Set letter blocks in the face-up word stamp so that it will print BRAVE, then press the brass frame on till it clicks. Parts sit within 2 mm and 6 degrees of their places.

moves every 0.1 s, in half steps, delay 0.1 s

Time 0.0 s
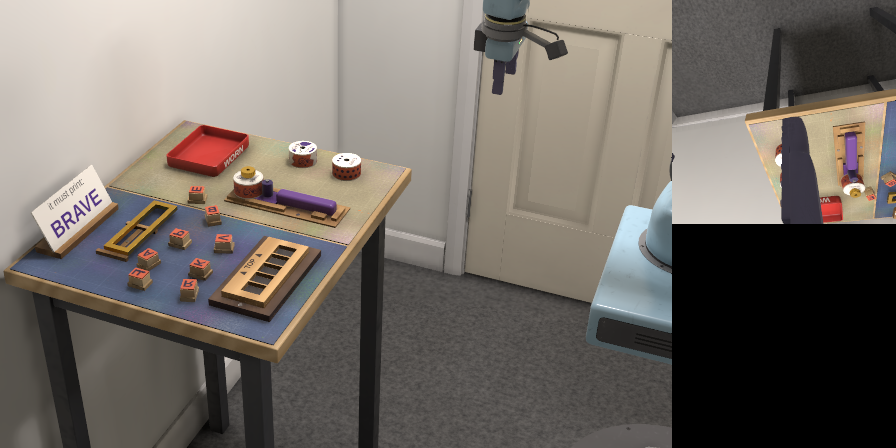C533 R568684632501600500461500408072e638599610

hold
B504500500
B515500500
B529500500
B543499500
B552499500
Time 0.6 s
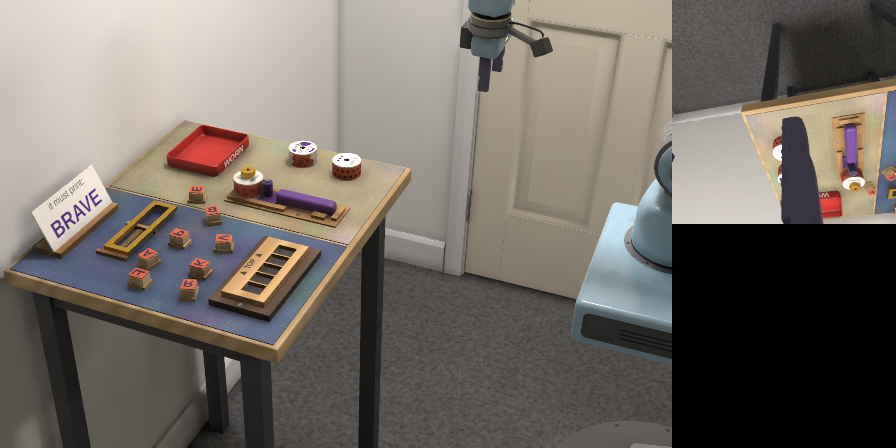C533 R560684636501600500461500408072e632599612

B556500501
B556499501
B552499500
B545499500
B534499500
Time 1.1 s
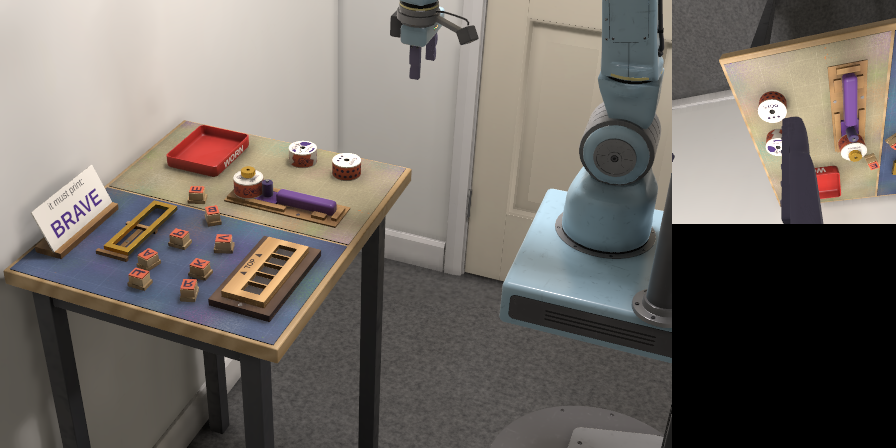C533 R533684647501600500462500408072e605599624

hold
hold
hold
hold
hold
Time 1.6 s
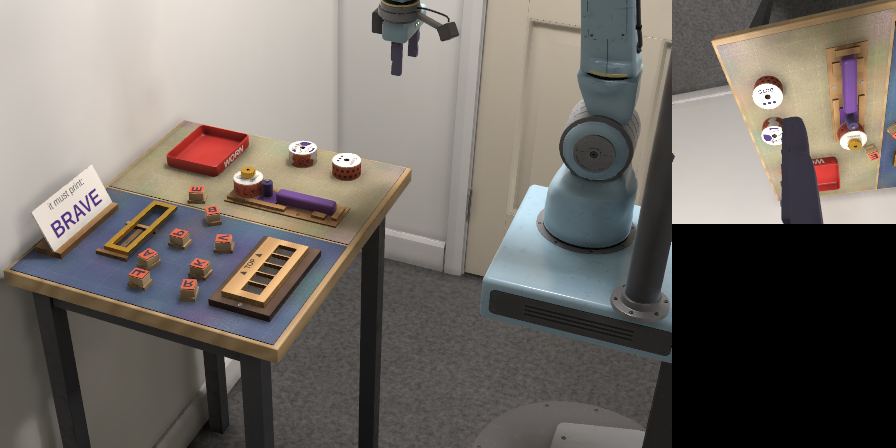C533 R528684650501600500462500408072e598599627

hold
hold
R485510497500512500466
R468520493500528500500
R443536489500550500500
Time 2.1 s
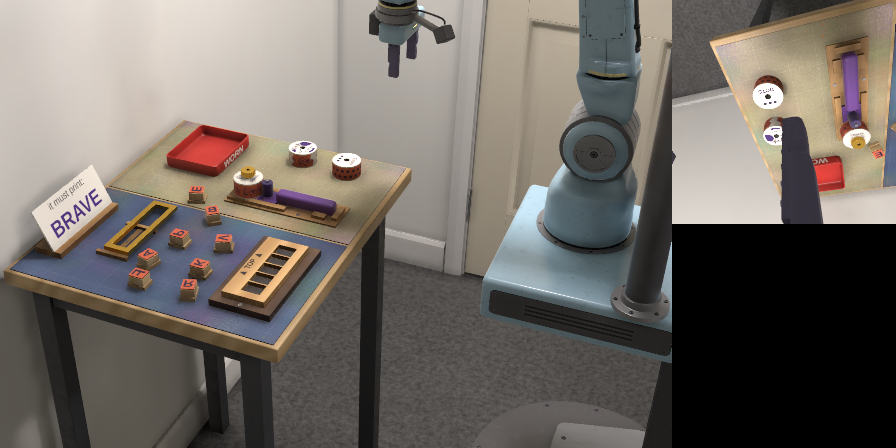C533 R526686649501600500456500410068e596599628

R426546488500564500500
R416554486500572500500
R416554486500574500500
R419552486498574501500
R417554487500574503500
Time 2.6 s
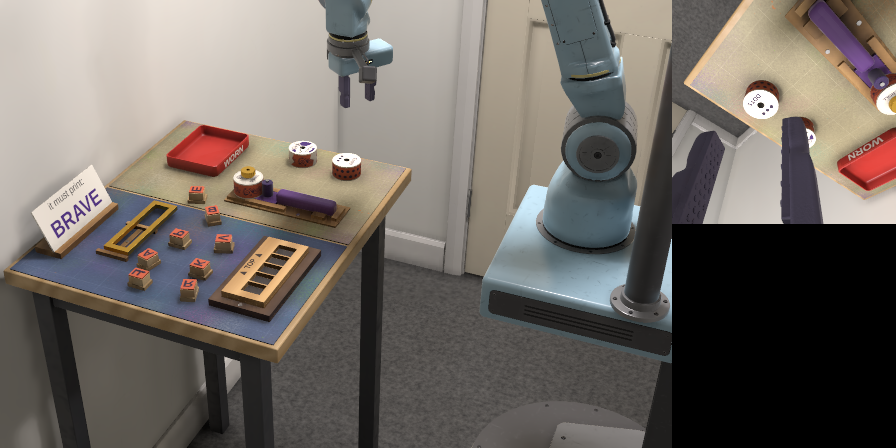C533 R505698646501600500412501452038e575604632

R415556484501576502500
R415554484500574500500
R417552487500572500500
R416552486498576501500
R417552484500574503500
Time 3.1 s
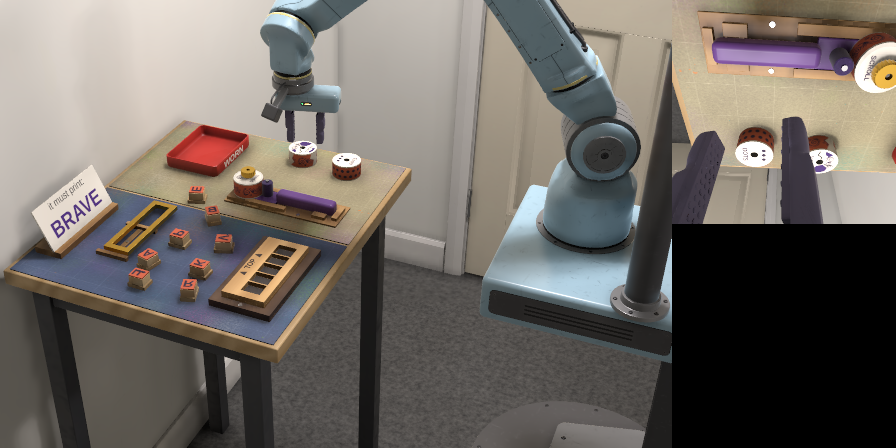C533 R482713642501600500402501520038e551616629

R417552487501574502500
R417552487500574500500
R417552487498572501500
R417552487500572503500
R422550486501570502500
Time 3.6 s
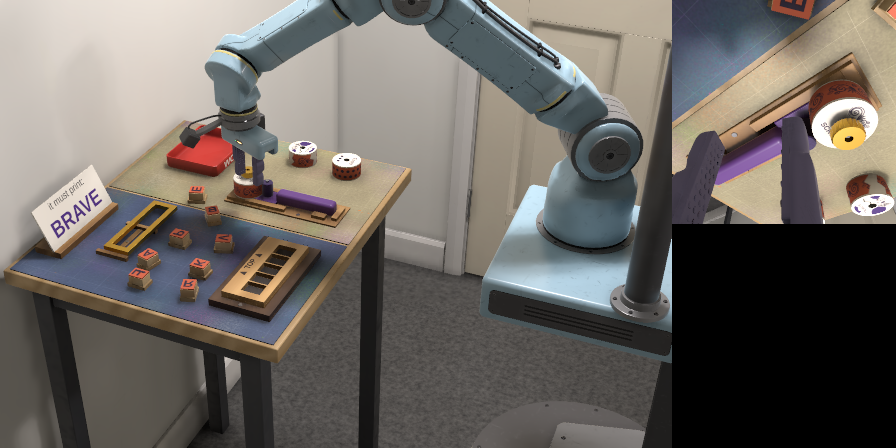C533 R460727638501600500437501578038e530635622

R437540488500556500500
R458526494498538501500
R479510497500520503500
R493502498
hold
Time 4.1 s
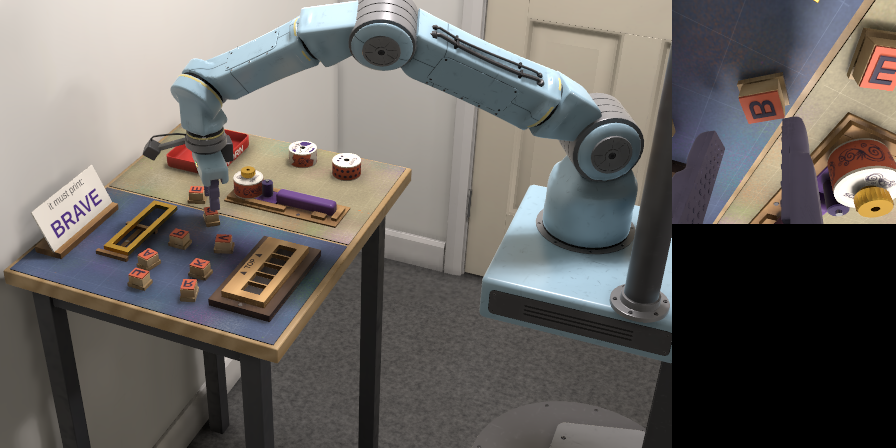C533 R448735635500600500471500596038e519651617

hold
hold
hold
R481500487500506500494
R461500473500512500500
R454502466500512500500
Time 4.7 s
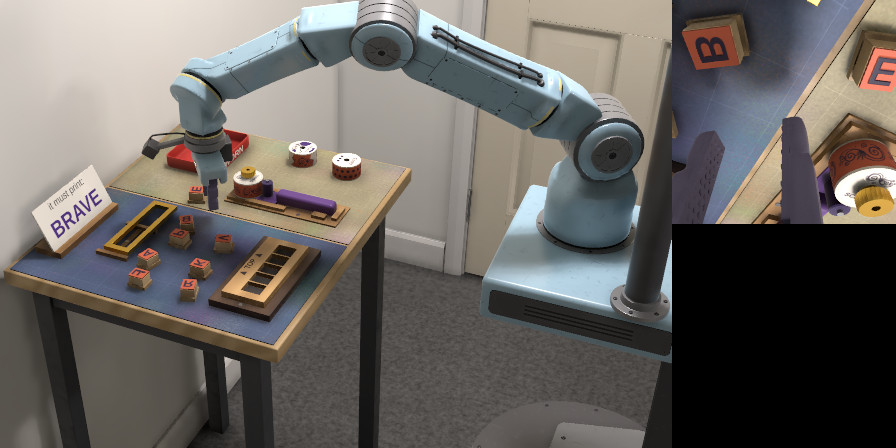C533 R446735635500600500473500596037e519652617

R457500469500512500500
R475500480500508500500
hold
R500498500
hold
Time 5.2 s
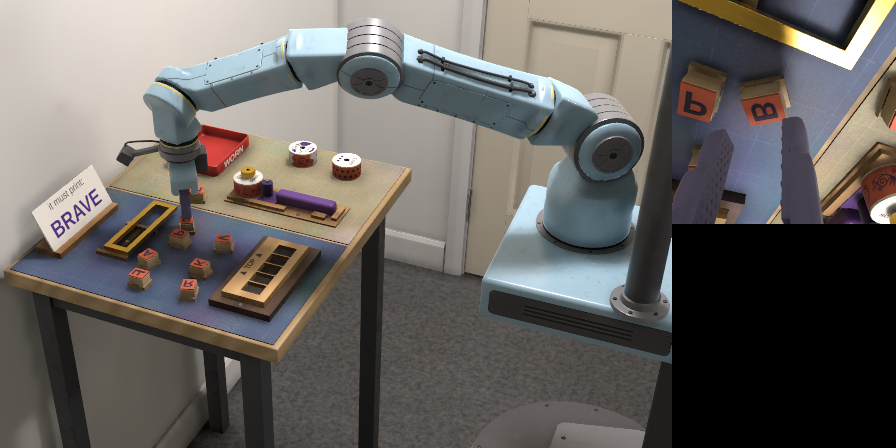C533 R438735628500600500481500598032e515661615

R500504500
R498516501
R498530501
R498534501500502500500
R500528500
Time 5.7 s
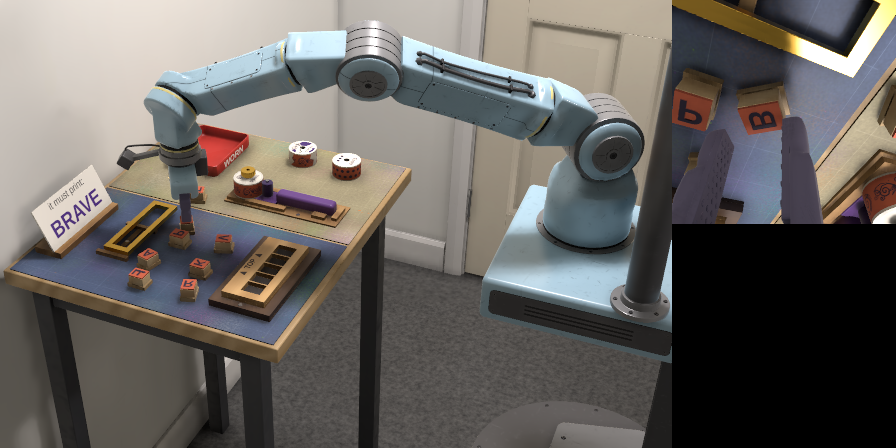C533 R437738629500600500481500598032e514663615

R500520500
R500512500498500501484
R500508500
hold
hold
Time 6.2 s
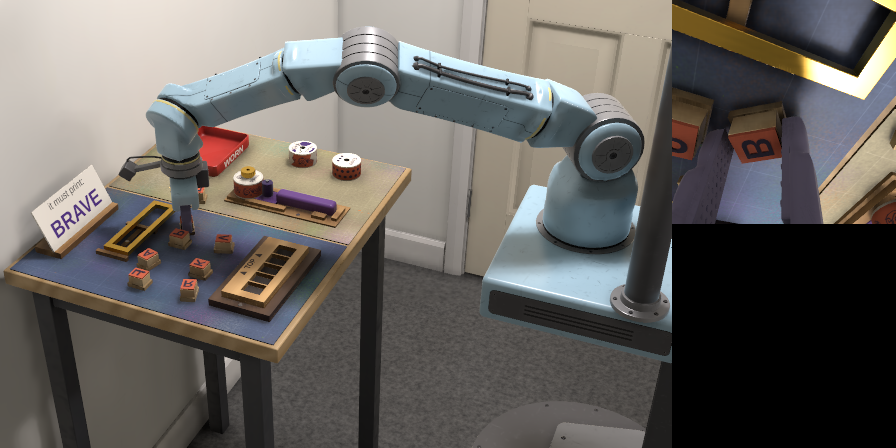C533 R437743629500600500482500598032e513665615

hold
hold
hold
hold
R513482491500490500500
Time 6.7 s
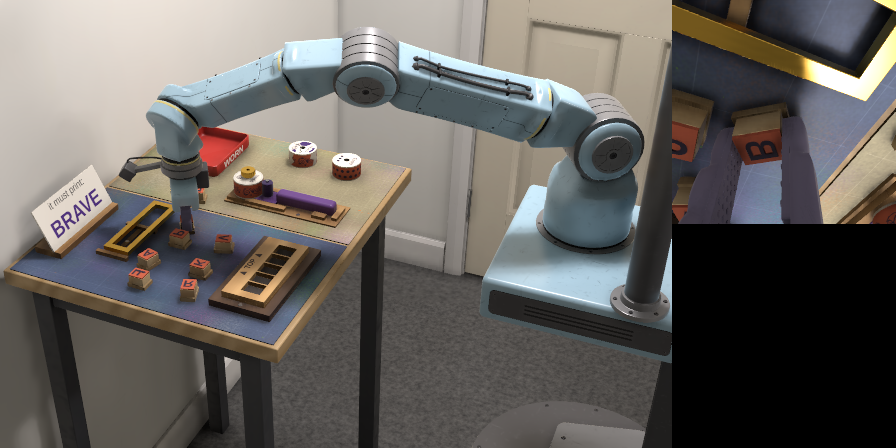C533 R437744629500600500482500598025e513665615

R531462481500478500500
R552444465500464500500
R568446457502454499500
R579462450502448499500
R580484449502446499500e550424488
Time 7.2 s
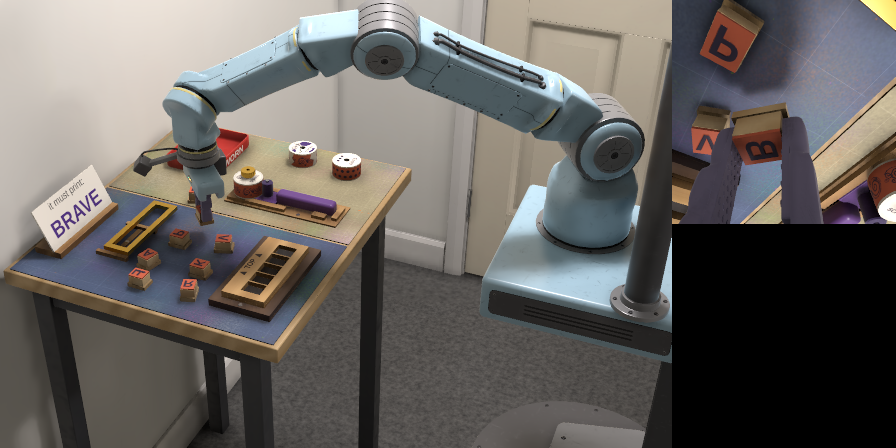C533 R448734622499600500458500591025e521649610

R577498449500446497500e547438493
R579500450499446498500
R579500450500446500500
R574500451502450499500
R557500462502460499500
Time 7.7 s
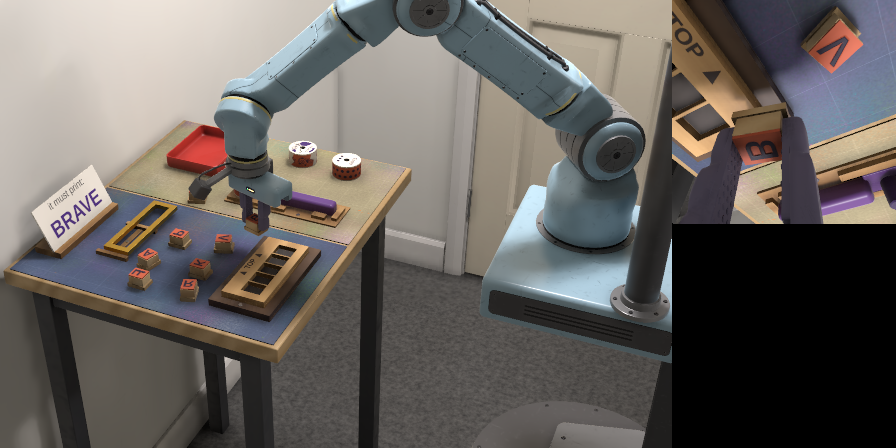C533 R469732609499600500419500559025e534632608

R537500476500474500500
R519500489499488498500
hold
R500500500
R500500500500500500500
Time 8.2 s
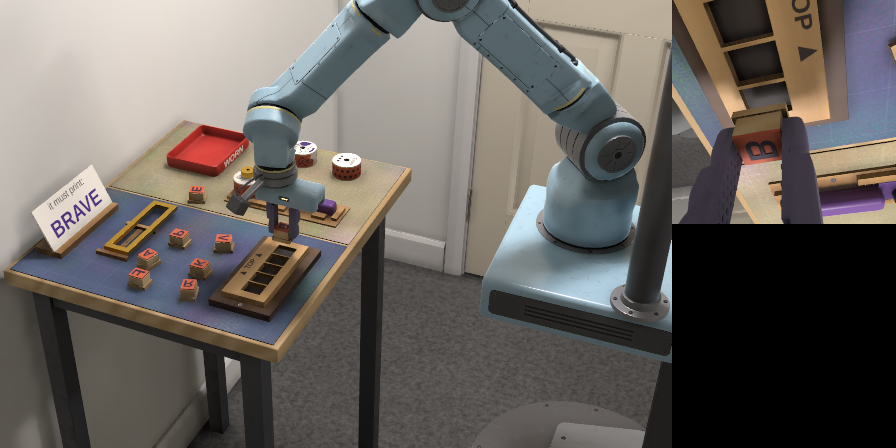C533 R478732603500600500408500540025e539627606

R500502500
R500512500
R500524500498500501500
R502526499
R500522500
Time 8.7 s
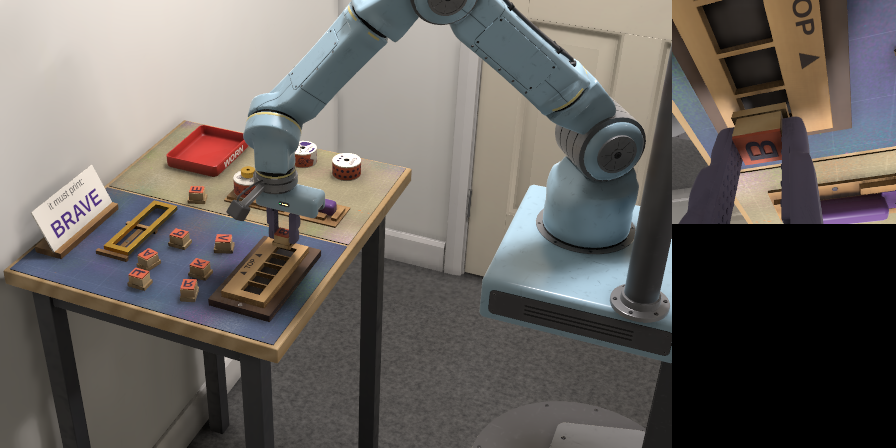C533 R478735603500600499408500540025e538628606

R500518500
R498516501
R500510500
R500506500
R500504500
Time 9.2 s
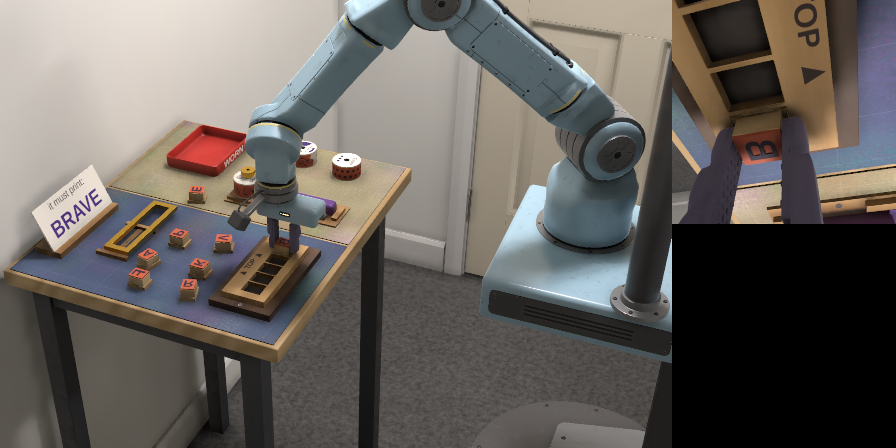C533 R479739603500600499408500540025e536630606

hold
hold
R500500500500500500513
hold
hold
hold
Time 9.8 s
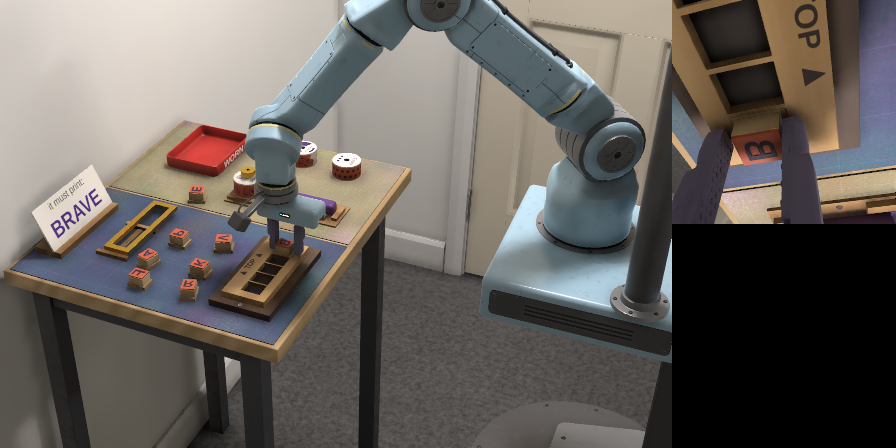C533 R479740603500600499408500540038e536631606

R495490504
R489470509500504500500
R477456525500516500500
R461450550500534500500
R448462569500548500500
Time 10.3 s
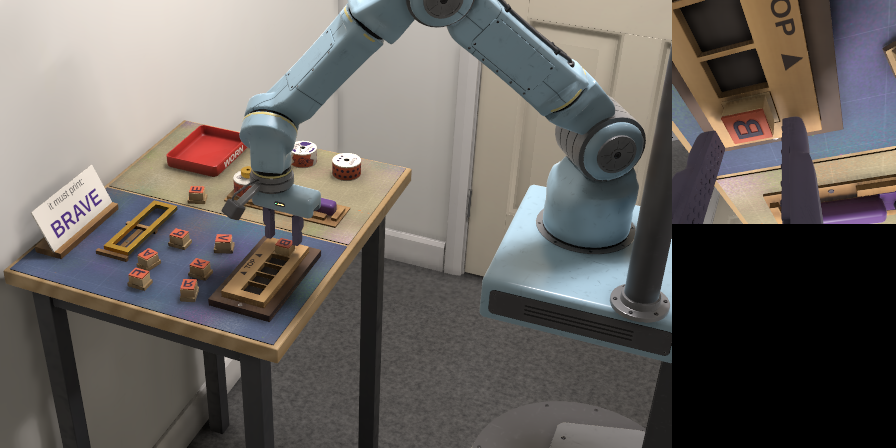C533 R476734605500600499411500545038e537629607

R440482581500556500500
R436498585500560500496
R434502589500562500500
R437500586500560500500
R437500583500560500500
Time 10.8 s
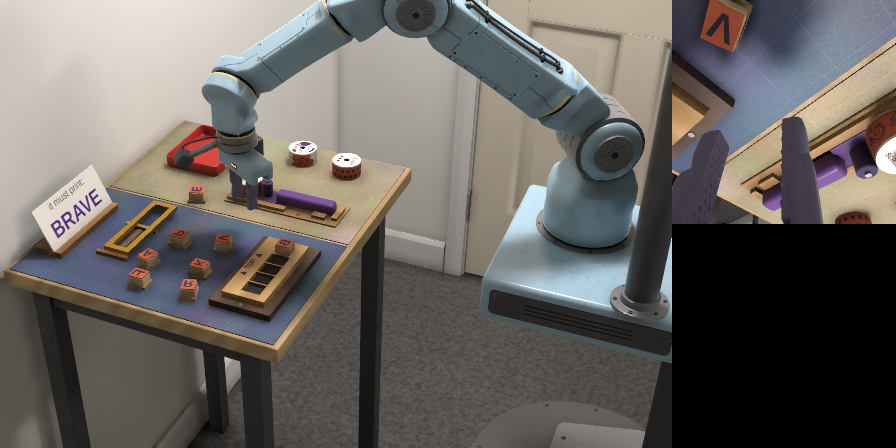C533 R460729626500600499445500583034e529637613

R436510585500560500500
R436524585500558500500
R445534574500550500500
R462536554501538502500
R478526530501522502500
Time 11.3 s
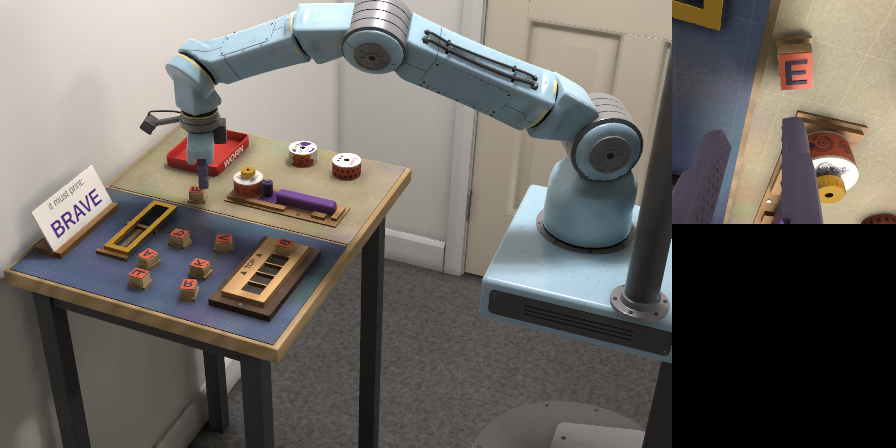C533 R443733649501600499496501600034e516657624

R489512512
hold
hold
hold
R502512499500500500500
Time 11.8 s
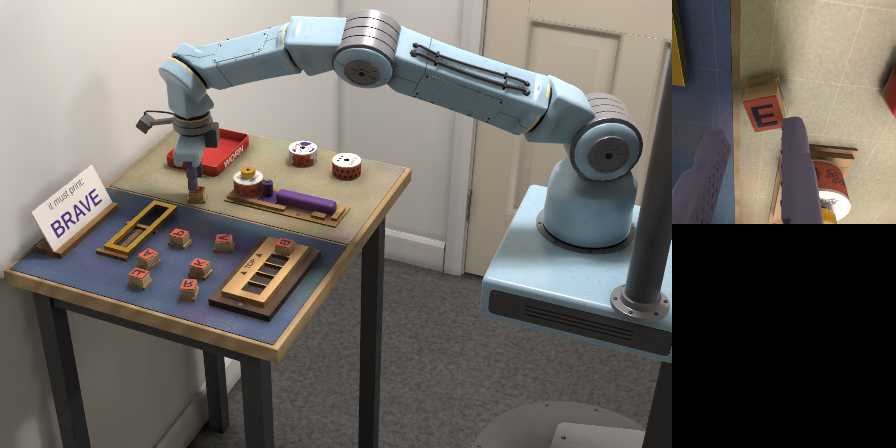C533 R440736653500600500506500600034e514663626

R502524499
R500530500
R500526500
R500518500
R500512500500500500478
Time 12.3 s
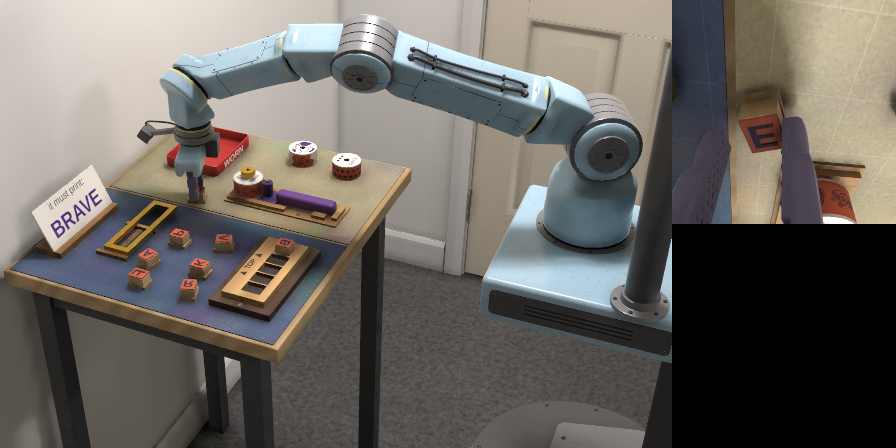C533 R440742653500600500506500600034e513665626

R500508500
hold
R500502500
hold
hold
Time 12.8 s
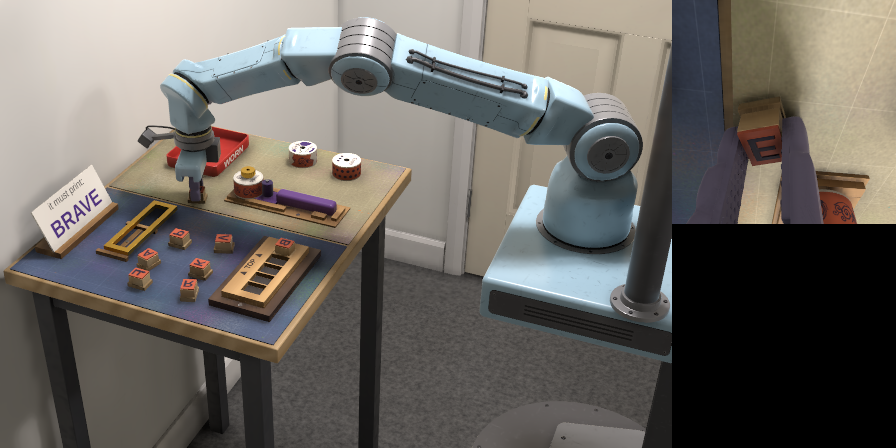C533 R440744653500600500506500600021e512666626

hold
hold
R507482486500486500500
R512462468500468500500e518454490
R518446445500446500500
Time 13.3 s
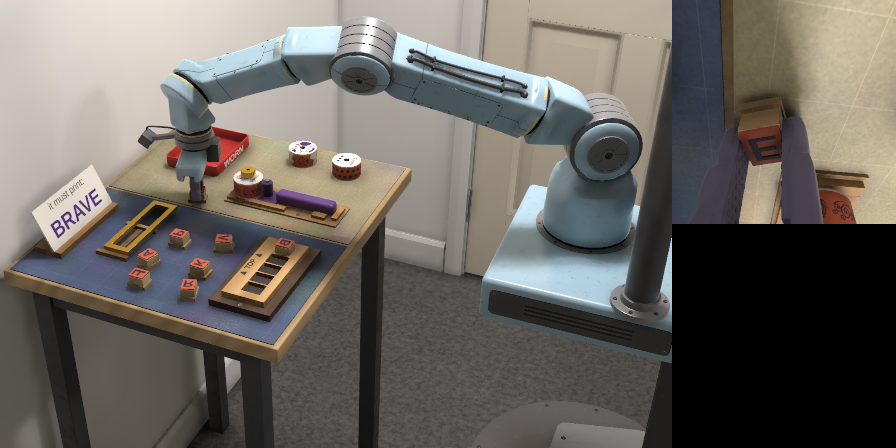C533 R441741651500600500499500600021e514661625

R525446428500428500500
R529462417500418500500
R530484418502418499500
R530498418502416499500
R530500418500418500500
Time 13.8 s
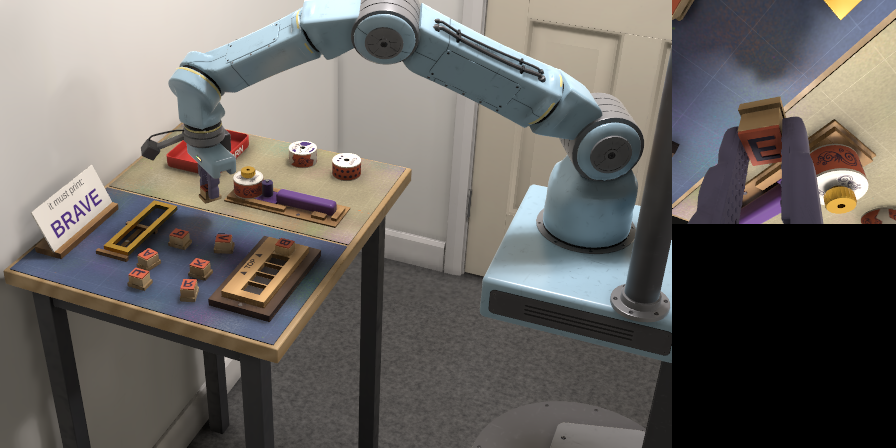C533 R447732633500600500440500580021e521648618

R530500418499418498500
R530500418502418499500
R531500417502416499500
R530498418500416500500
R530500418500416500500
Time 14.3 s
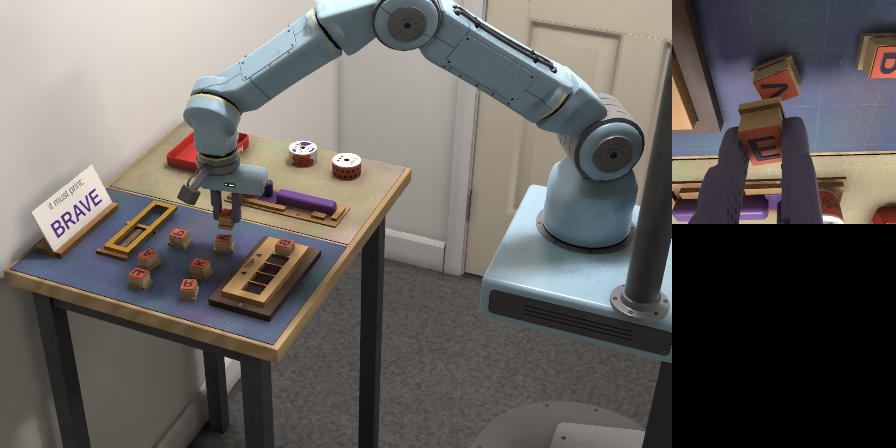C533 R456732610500600500401500514021e527640612

R529500417500418500500
R529500417502418499500
R530500418502418499500
R531500420500418500500e505496490
R528500423500422500500
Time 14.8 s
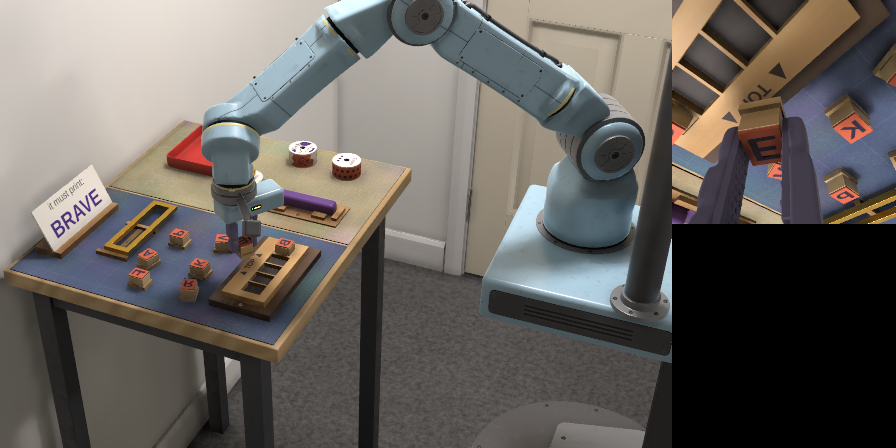C533 R465732586500600500426500433021e530637607

R521500439500438500500
R516500457499458498500
R509500479499478498500
hold
hold
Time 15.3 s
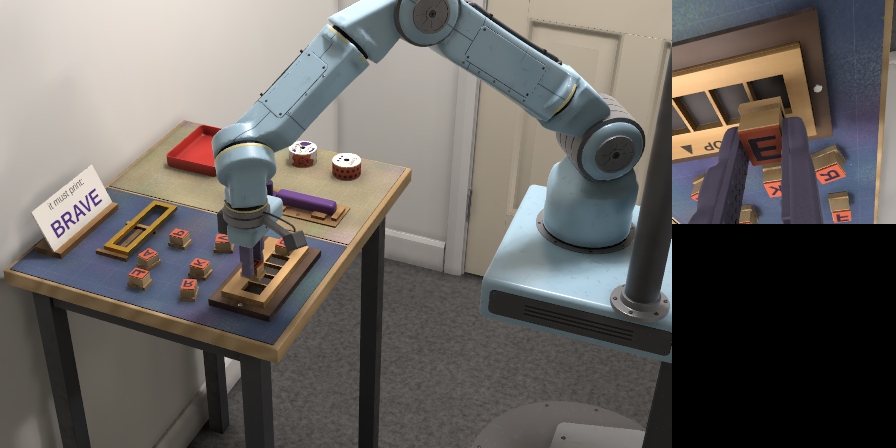C533 R469732574500600500460500408021e530637605

hold
R500512500
R500524500
R500528500
R498524501
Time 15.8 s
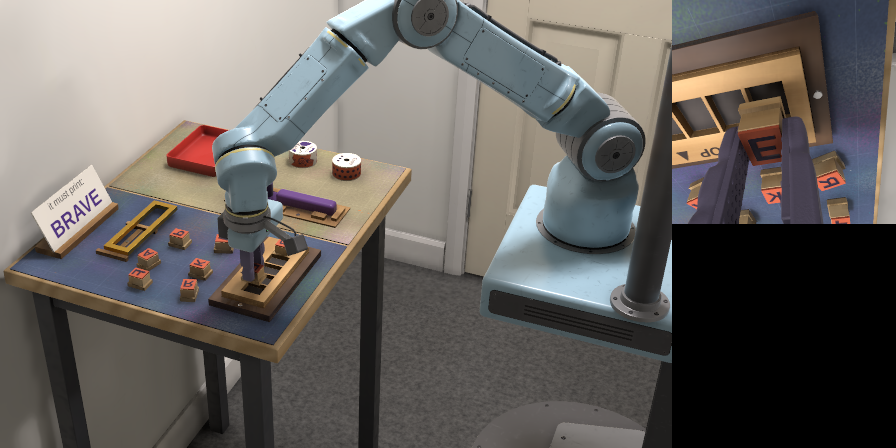C533 R469734574500600500460500408021e530638605

R500518500
R500514500
R500510500
R500508500
hold
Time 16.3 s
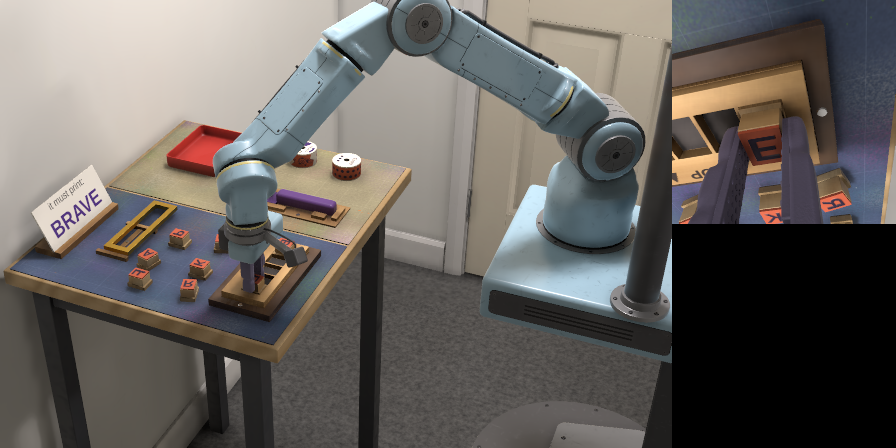C533 R469739574500600500460500408021e528641604

R500502500
hold
hold
R500502500500500500513
hold
hold
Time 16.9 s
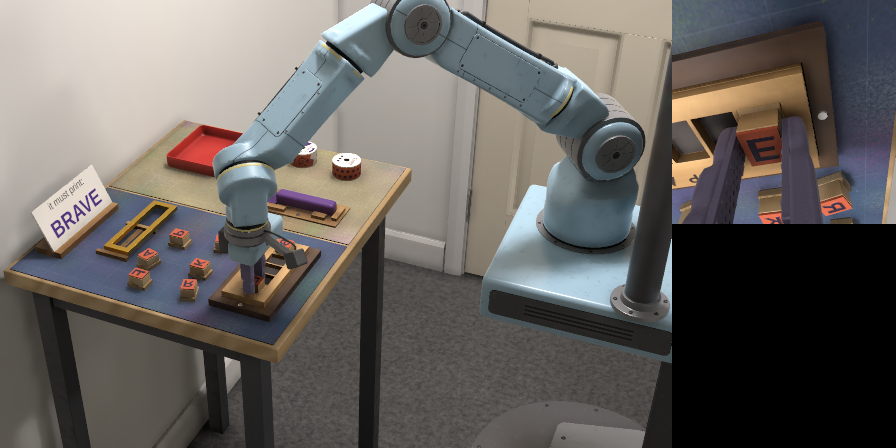C533 R469740574500600500460500408028e528641604

hold
R492490499500496500500
R476476497500492500500
R455468497500484500500
R436466503500476500500
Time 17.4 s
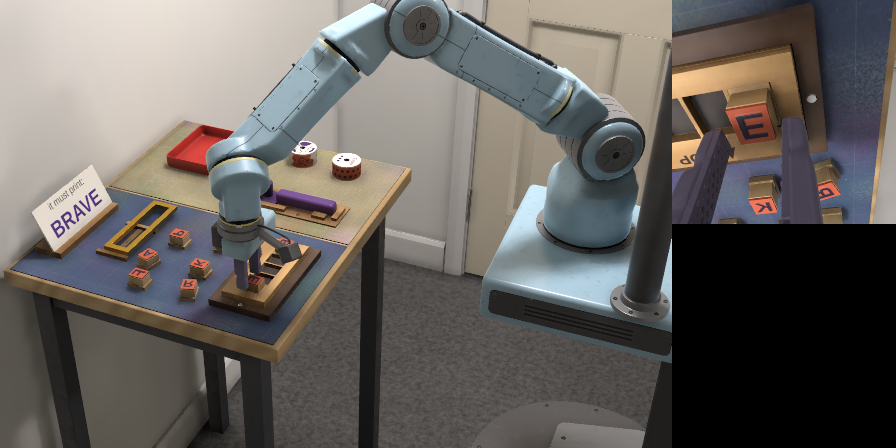C533 R466736573500600500464500407034e527641604

R424478507500472500500
R423502509501470502500
R431518506501474502504
R451522505500482500500
R471516504498488501500
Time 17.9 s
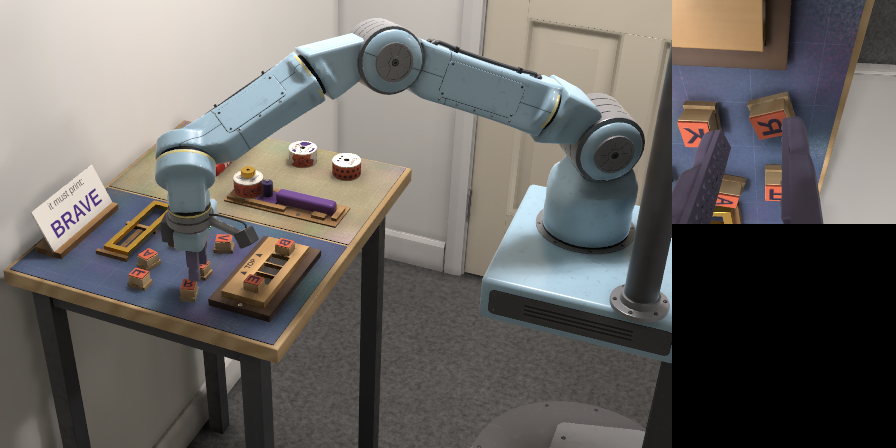C533 R447735575500600500488500401037e519656604

hold
R497500500
hold
hold
hold
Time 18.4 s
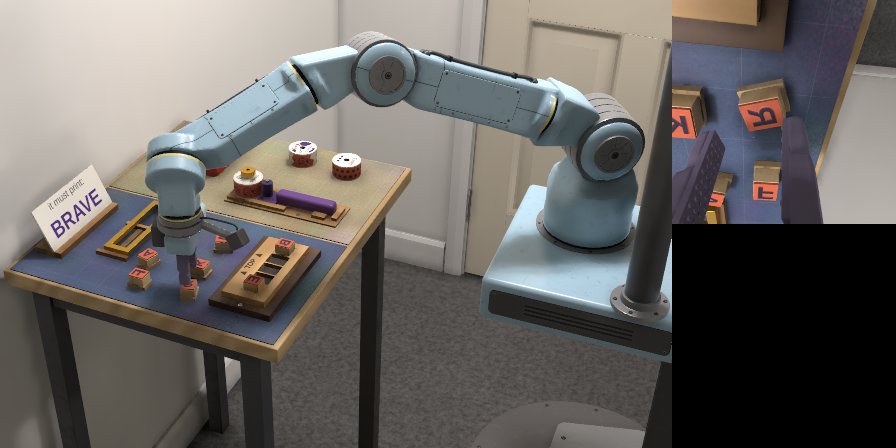C533 R444736575500600500492500400038e516661604

hold
R502512499
R502522499
R499528498
R499524498
R500518500
